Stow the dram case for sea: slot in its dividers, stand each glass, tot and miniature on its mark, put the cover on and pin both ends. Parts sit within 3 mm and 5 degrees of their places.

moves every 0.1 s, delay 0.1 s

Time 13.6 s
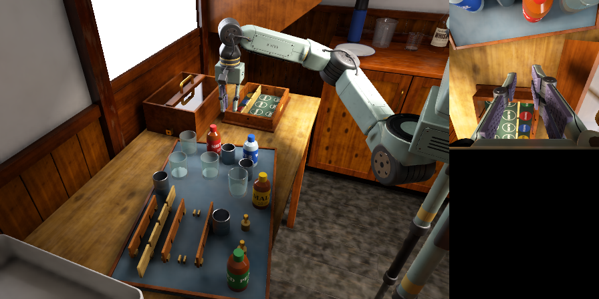C537 R502633484500600500405500530024e586599486

R480492453499498500500
R480495454499498500500
R481498457500498500500
R481502456
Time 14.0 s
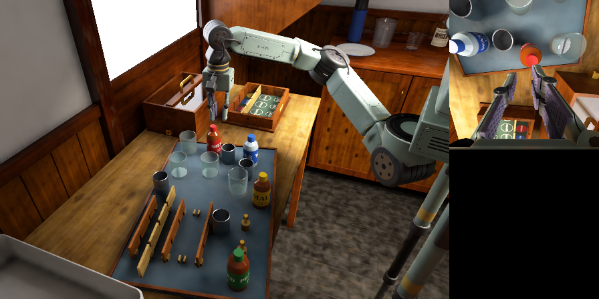C537 R494630466500600500404500528024e578597482

R481505454500498500500
R480508453
R479510451499498501500
R479511452499498501500
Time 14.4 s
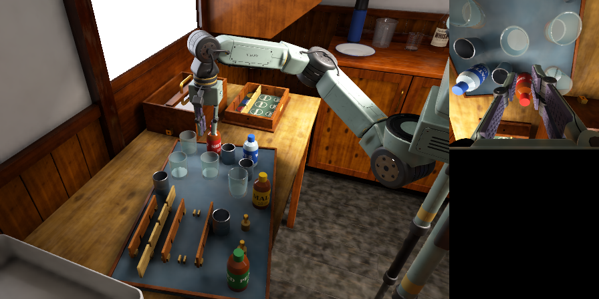C537 R485632446500600500403500526024e567596475

R479512453500498500500
R479512451500498500500
R479512450
R479511452500498501500
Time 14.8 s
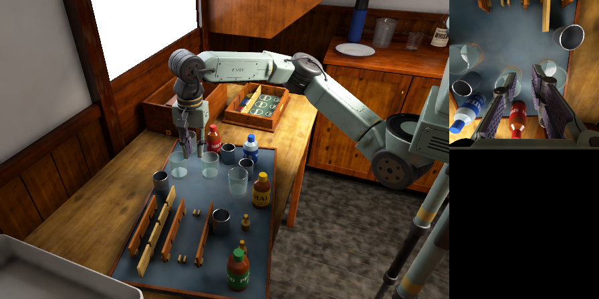C537 R476637425500600500403500523024e554597466

R479512451
R479512451500498500500
R479512452500498500500
R480511452499498501500
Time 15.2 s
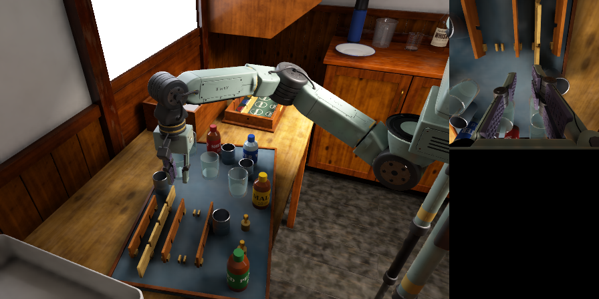C537 R466642402501600500402501520024e538600448

R480512453499498501500
R483510460
R488508472
R493504485500499501500
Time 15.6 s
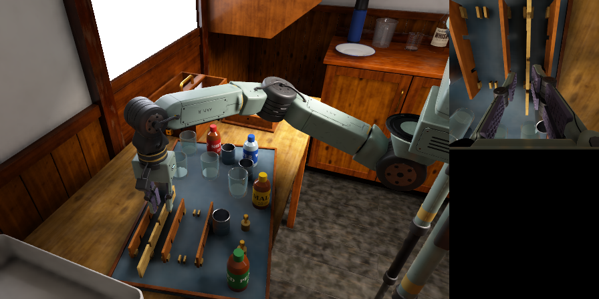C537 R459647385500600500402500518024e532602436

R497502494
R499501499500500500500
hold
hold
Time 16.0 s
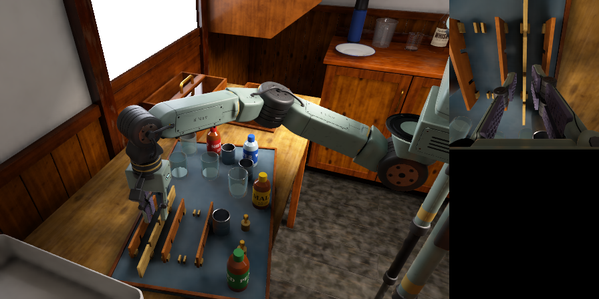C537 R457648381500600500401500517024e530603432

R500502500
R500505501
R500510501
R500516501
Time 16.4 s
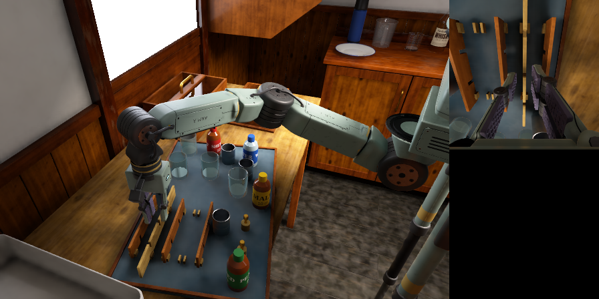C537 R457649381500600500401500517024e530604432

R500519500
R499519500
R500516500
R500510500
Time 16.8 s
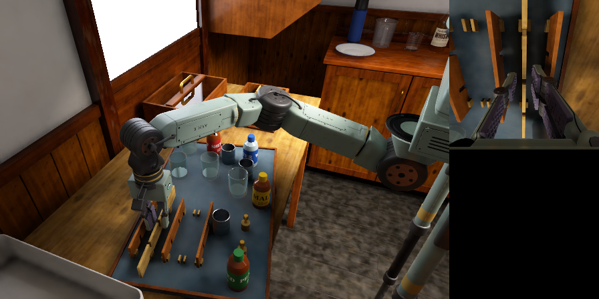C537 R457657381500600500401500517024e529608434

R500505500
hold
hold
R500500500500501500476
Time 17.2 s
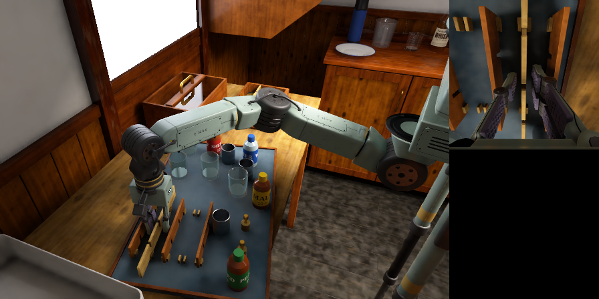C537 R457659381500600500401500517024e529608435

hold
R500500500500500500500
hold
hold
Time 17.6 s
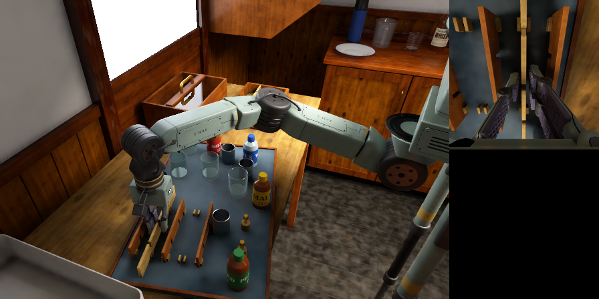C537 R457659381500600500402500518011e529608435

hold
hold
hold
hold
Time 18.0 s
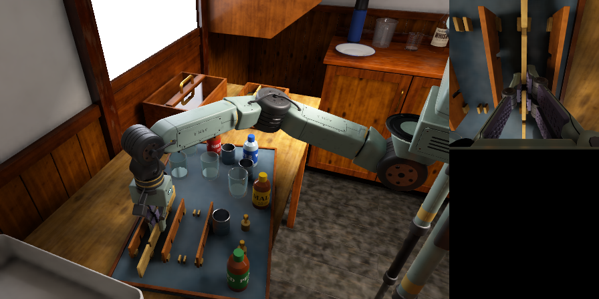C537 R457659381500600500402500518005e529608435

hold
R500493500
R501484500
R503473504
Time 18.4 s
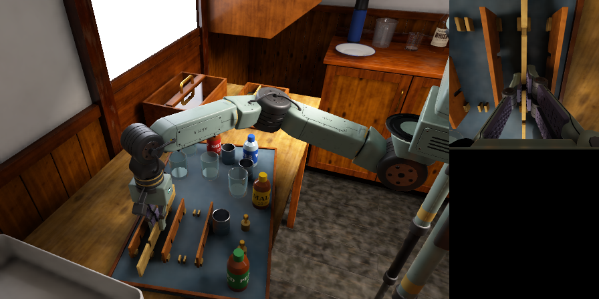C537 R457657381500600500402500518005e529608434

R505465511
R511466522500501500500
R517470533
R522476539500501500500
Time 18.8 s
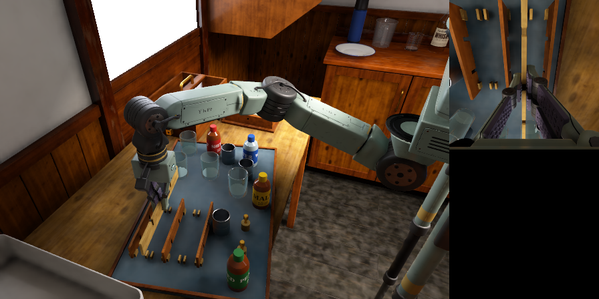C537 R460644388499600500402499519005e532602437

R524478543500502499500
R524481544500502499500
R523483544500502499500
R524484545
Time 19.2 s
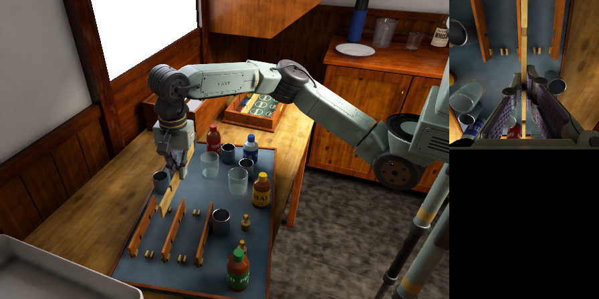C537 R472634408499600500402499521005e546595456

R525484545500502499500
R525486545
R525489545500502500500
R525493546
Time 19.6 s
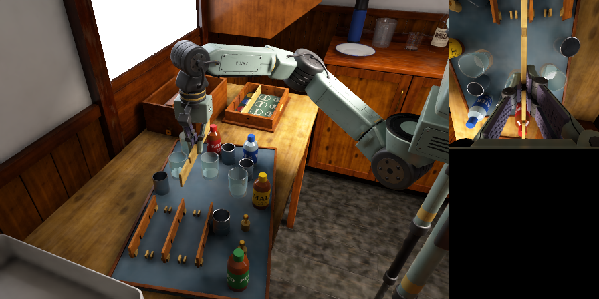C537 R481629425499600499403500523005e556594466

R524497545500502499500
R524502545
R525505546500502499500
R525507547
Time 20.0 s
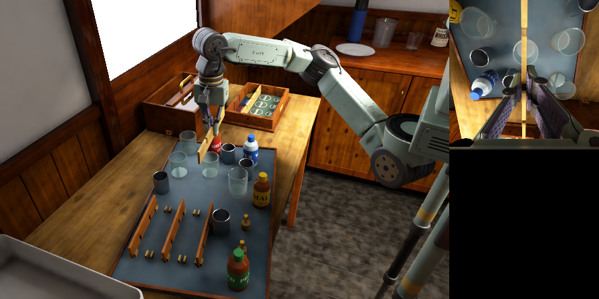C537 R492628445500600499403500526005e570594476

R525508547501502500500
R525508546501502500500
R526507546500502500500
R526508547500502499500
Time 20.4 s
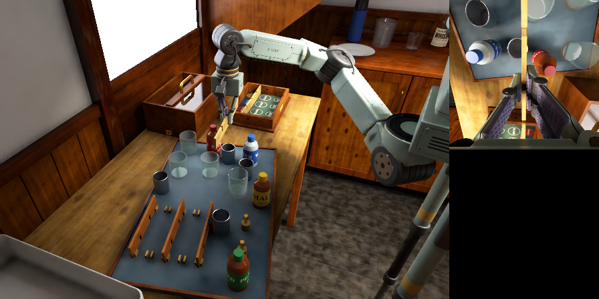C537 R503631465499600500404499528005e585598485

R525508547500502499500
R524508545e531501506
R525508546501502500500e533494503
R526507548501502500500e529498503
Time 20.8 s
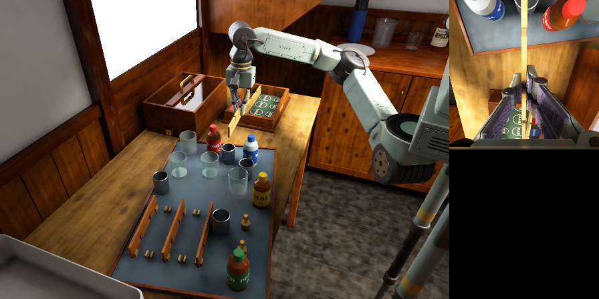C537 R515636487500600500405500531005e602600490

R525507547500502500500e525505504
R525508547500502500500
R525508546
R525508545501502500500
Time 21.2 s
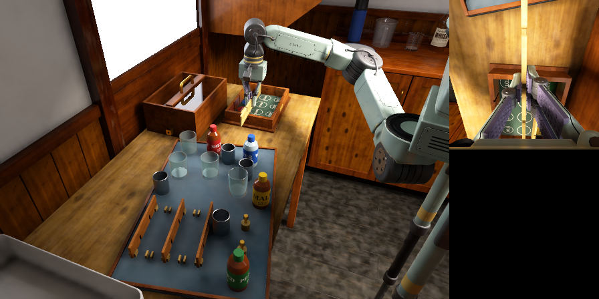C537 R525638505500600499406500533005e610602491

R526508546
R526508548500502500500
R525508546500502500500
R522509541
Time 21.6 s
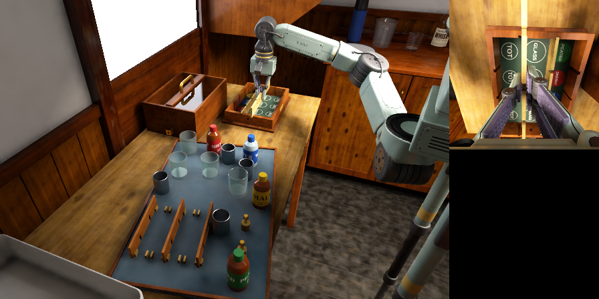C537 R536642525499600499407500536005e616605492

R518510534501501500500
R512510523
R506508511
R502504503
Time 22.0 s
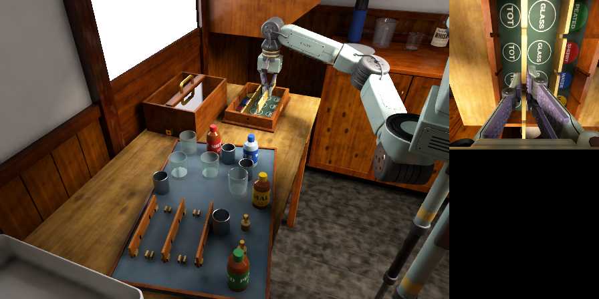C537 R543646538499600499407500537005e618608492

hold
hold
R499500500500501500500
R499501500499501500500
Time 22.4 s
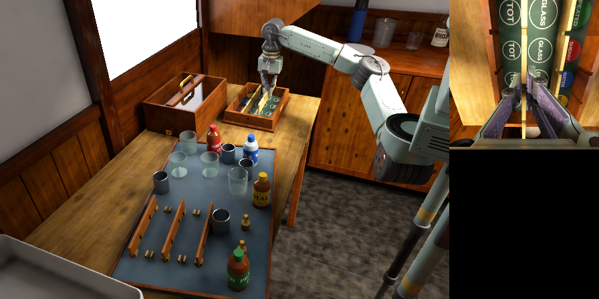C537 R543647538499600500407500537005e618608492

R500501499498500500500
R500503499
R500504500
R500504501
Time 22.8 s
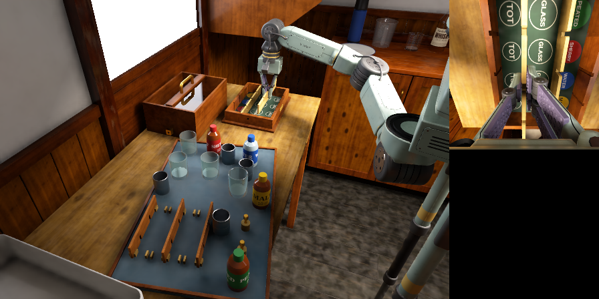C537 R543647538499600498407500538005e618609493

R500504501
R500504501
R500504500
R500504500501500500500
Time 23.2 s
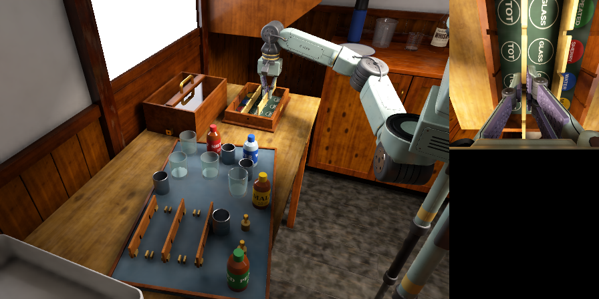C537 R543649538500600498407500538005e618610493

R500505500502500500500
R500506499
R500506499
R500505500
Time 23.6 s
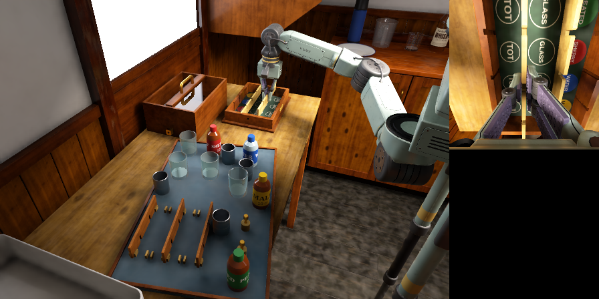C537 R543652538500600500407500538005e619611493

R500505500
R500506500
R500506500
R500506500
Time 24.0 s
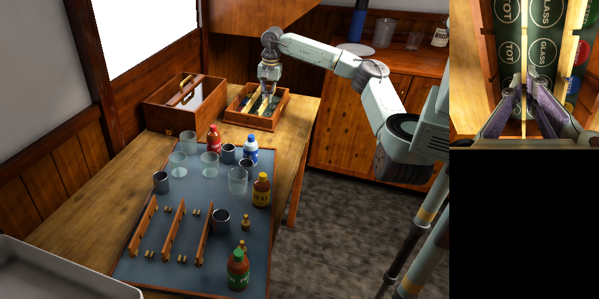C537 R543654538500600500407500538005e619612493

R500505500
R500506500
R500506500
R500506500
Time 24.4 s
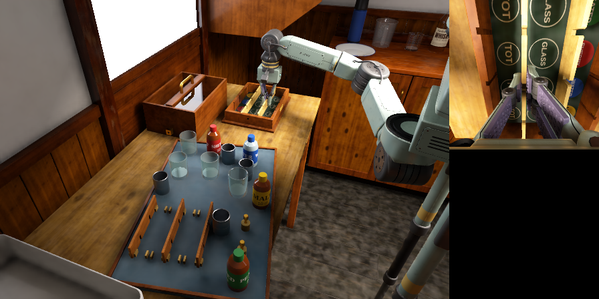C537 R543657538499600500407500538005e620613493

R500505500
R500505500
R500504500
hold
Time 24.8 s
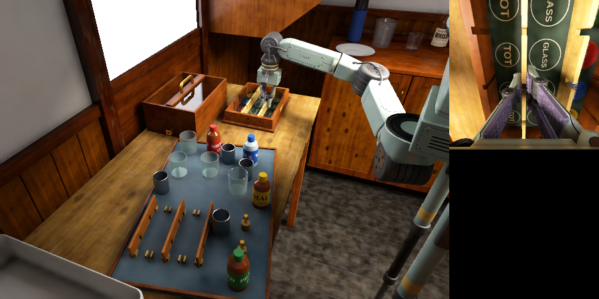C537 R543659538500600500407500538005e620614494

R500501500500501500500
hold
hold
R500501500500500500512
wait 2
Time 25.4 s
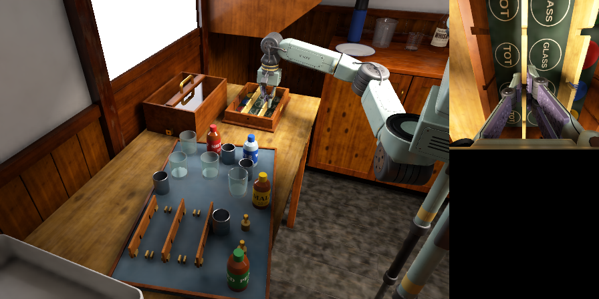C537 R543659538500600500407500538012e620615494

hold
hold
R500492500
R499482500500500500506
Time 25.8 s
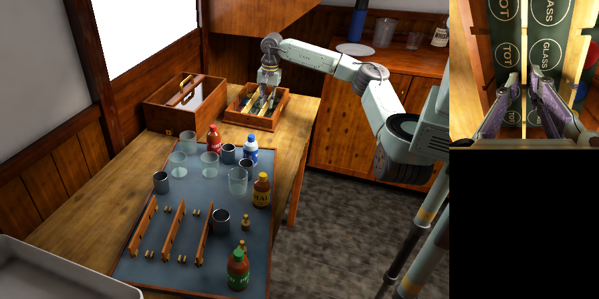C537 R543659538500600500407500538018e620615494

R497471496500502500500
R495466492500505499500
R490471483500509499500
R485479474500514500500
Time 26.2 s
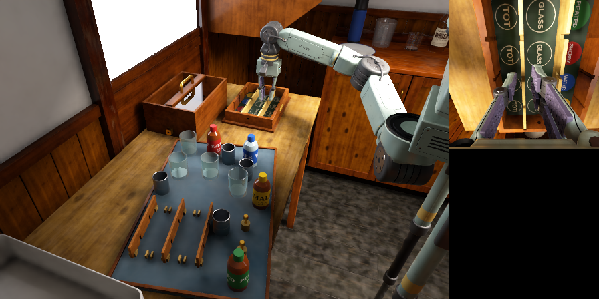C537 R541647536500600500409500543024e618609493

R481487468500517500500
R479491466500518500500
R478492465500519500500
R479492466500519500500
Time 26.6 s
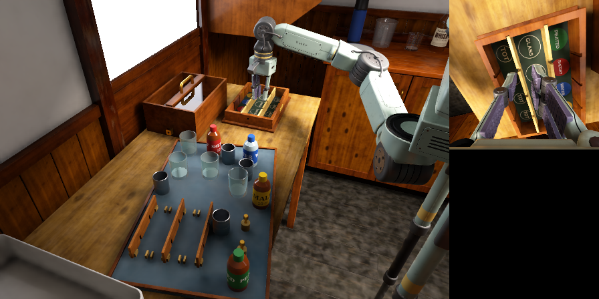C537 R533641522500600501423500564024e615604491

R478492465499519500500
R478493465499519500500
R479493465500519500500
R478493464500519500500
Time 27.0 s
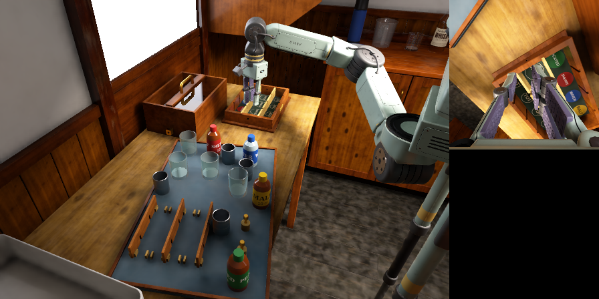C537 R523638505500600500447500585024e609599490

R478493465500519500500
R479493466499519500500
R478492464499520501500
R478493464500520501500
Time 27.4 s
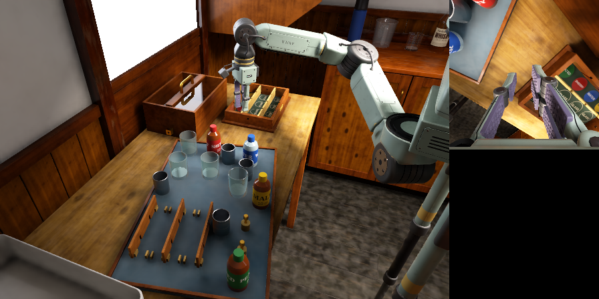C537 R514635492501600500470500595024e603595488

R479493465500519500500
R479493465499519500500
R478493465500519500500e476496492
R478493465500519500500e474503494
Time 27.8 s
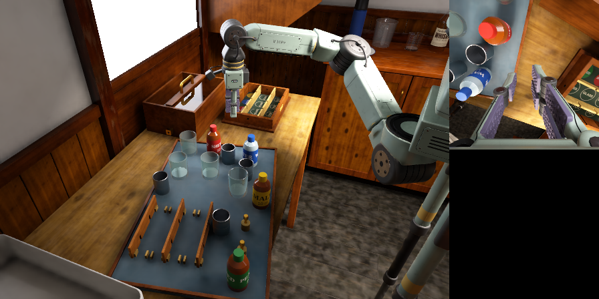C537 R505632477500600500498500600024e594590484

R478495464500519500500
R479497466500519500500
R479499466500519501500e475499490
R480501466500519501500e474506492
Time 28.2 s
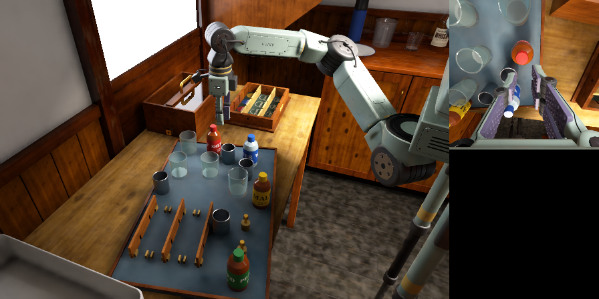C537 R496630462500600501526499597024e583589480

R479504465499519500500e473504489
R478505466500519500500e474498485
R478507465500519500500e475498484
R479508465500519500500e473507487
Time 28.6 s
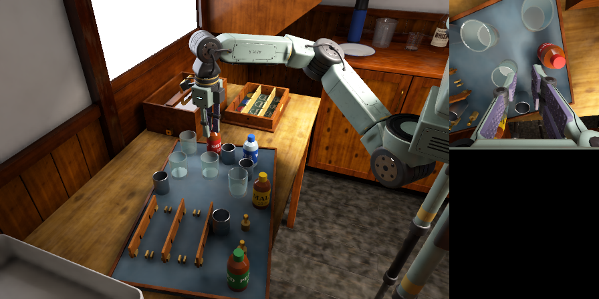C537 R487632447500600500552499586024e572590475

R478509464500519501500e471511486
R479509465500519501500
R479509465500519500500
R478508465500519500500
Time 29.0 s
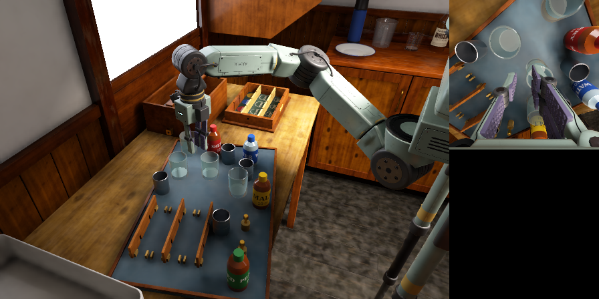C537 R477635432500600500574500568024e560592468

R478509465500519501500
R479509465500519501500
R479509464500519501500
R478509464500519500500
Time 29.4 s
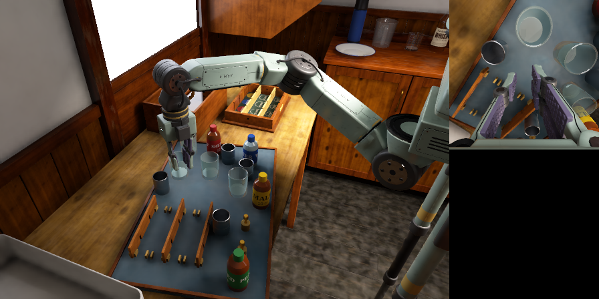C537 R468639417500600500590500544024e549592458

R478509465500519500500
R478509465500519501500
R478509464500519501500
R479508465500519501500
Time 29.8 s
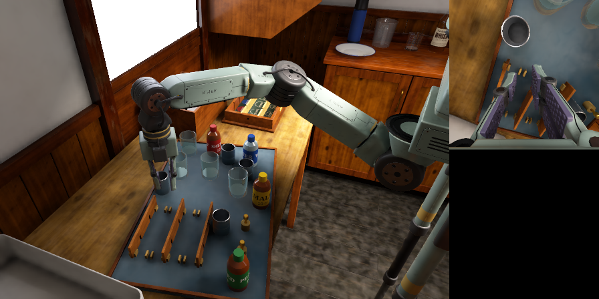C537 R459643401500600500598500517024e539594444

R479508465500519501500
R479509467500518501500
R483508472500515500500
R488506480500510500500
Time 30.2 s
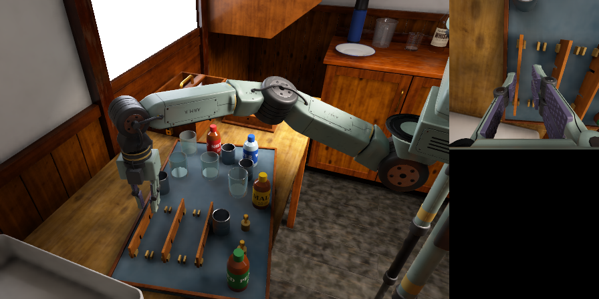C537 R450647387500600500600500490024e531598428

R493503489500506501500
R497502496
hold
hold
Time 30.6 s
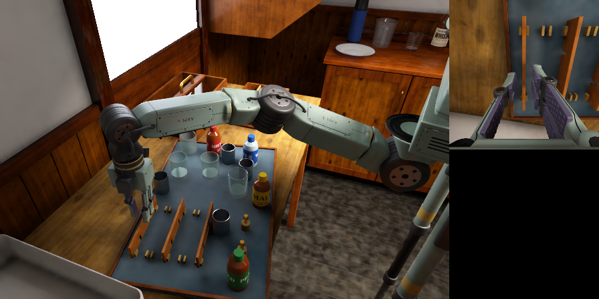C537 R447648383500600500598500483024e528600420

R500503500
R500507500
R499513500
R499516499
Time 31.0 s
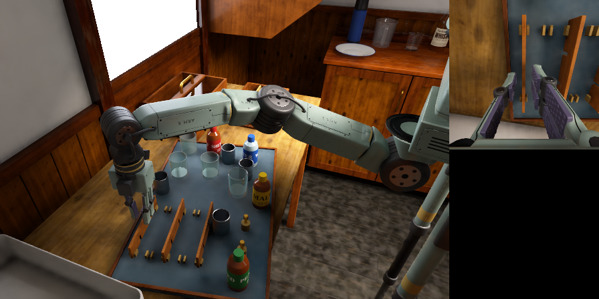C537 R447650383500600500599500483024e528601421

R500518499
R500517500
R500513501
R500508500
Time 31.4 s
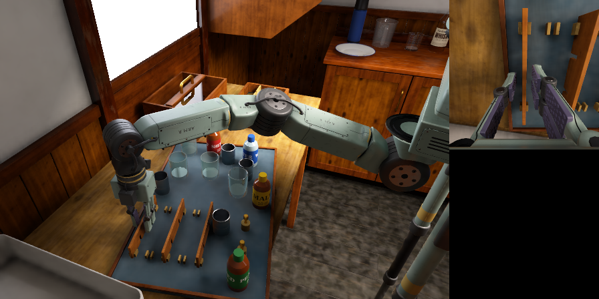C537 R447657383500600500599500483024e527603423

hold
R500501499
R500500499500500500476
hold
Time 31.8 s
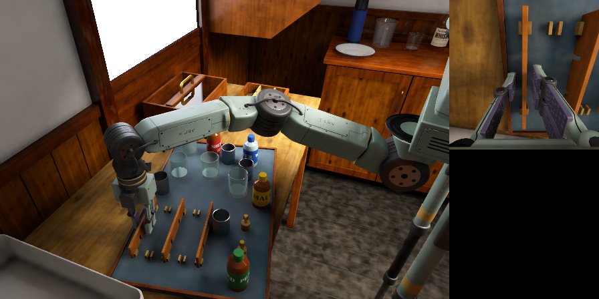C537 R447659382500600500599500483023e527604423

hold
hold
hold
hold
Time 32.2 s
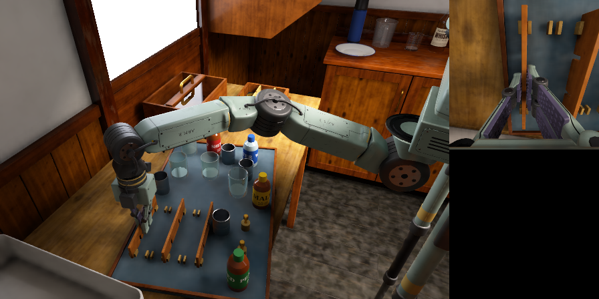C537 R447659382500600500599500483006e527604423

hold
hold
hold
hold
R500493501
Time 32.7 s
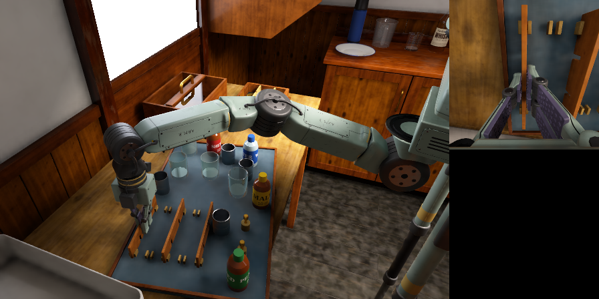C537 R447659382500600500599500483005e527604423

R501483502
R504470506500498500500
R507461513500497500500
R512460524500495500500
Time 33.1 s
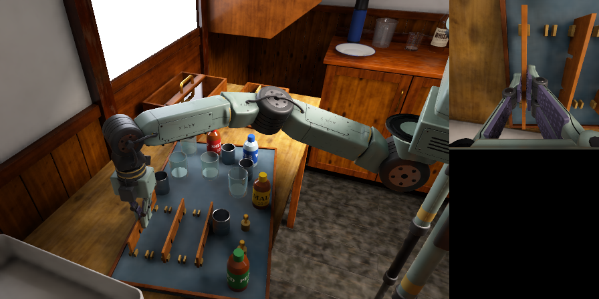C537 R447652383500600500599500484005e528601423

R517466532500493499500
R521474540500491499500
R523483544500490499500
R526489548500490499500
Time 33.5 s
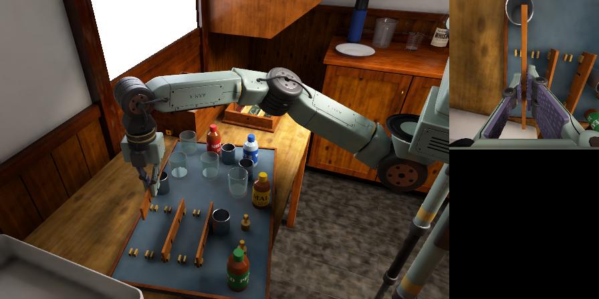C537 R455636399499600500600501495005e538591438

R526492548500490499500e526497544
R526493548500489500500e525505544
R526493550500489500500
R526492550500489499500
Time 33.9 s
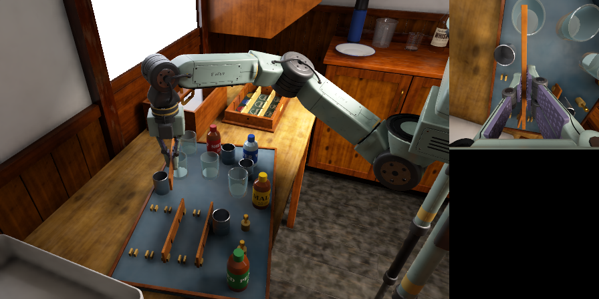C537 R465633416499600500600501509005e546591453

R526492549500489499500
R526492548500489499500
R526493549500489499500
R526493548500489500500
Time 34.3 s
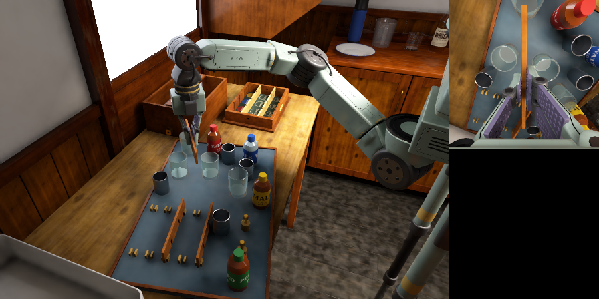C537 R477630437500600500597500525005e560590467

R526493548500490500500
R525495547500490499500
R524498545500490499500
R524502546501490500500
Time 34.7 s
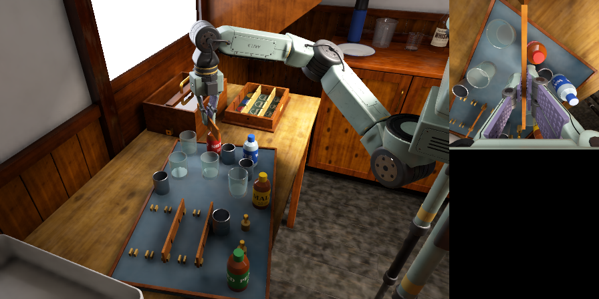C537 R488627458500600500592501540005e573591476

R524504545500490500500
R525506547500489500500
R525508547500489500500
R526509548500490500500
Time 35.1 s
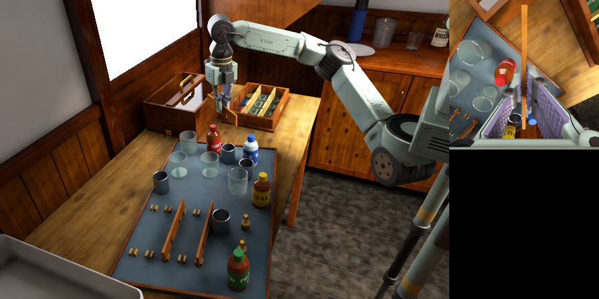C537 R498628478499600500584501554005e585594483

R526509549501490499500
R525509548501489500500
R526509548501489500500
R527509549500489500500
